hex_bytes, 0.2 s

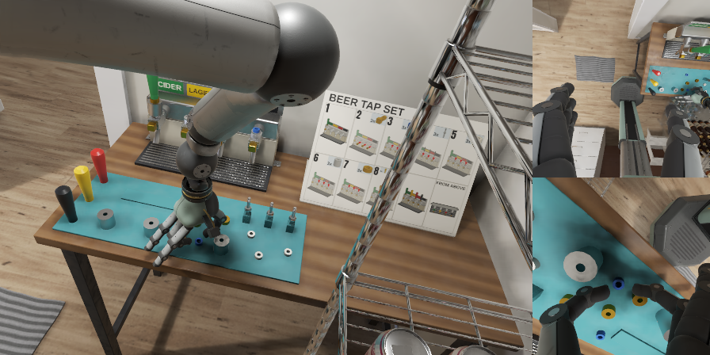R -77 654 510, 0 100 -1, -82 -1 -57, 28, tips 0 -24 129, 23 102 129, 0 22 131, -23 103 129. L -572 128 760, 0 100 0, 98 0 -17, 126, tips 0 76 145, 23 -74 147, 0 -74 147, -23 -74 147. Base. Camera 671, 8 66 75, 99 -12 0

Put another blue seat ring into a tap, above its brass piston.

7F57F5801800800800C6D800800800800800800800800800800800800800800800800800800000800800800800800800800800800800800800800800800
